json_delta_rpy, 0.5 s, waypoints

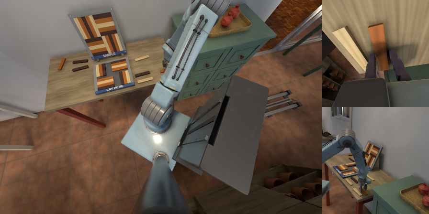R 188 -388 20, 0 0 -100, 68 -74 0, 30. Camera -33 135 684, 17 -32 -93, -88 -48 0

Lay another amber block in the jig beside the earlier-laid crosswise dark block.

{"arm": {"position": {"x": 0.0, "y": 0.0, "z": 0.1}, "grip": 0.00}}
